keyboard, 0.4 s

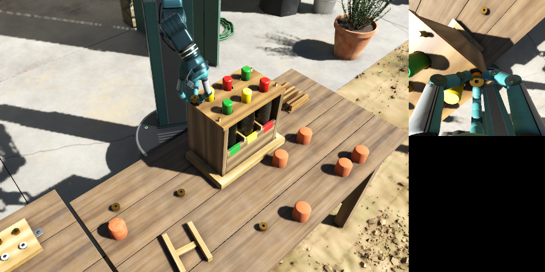R -33 742 898, 0 100 0, -81 0 58, 26, tips 0 -21 152, 18 10 152, -19 11 151. Base. Camera 1037, 0 72 70, 100 0 0

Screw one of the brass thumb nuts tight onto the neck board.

> q7 x19 thumb 0 6 -2 index -10 -5 -5 middle 10 -6 -5
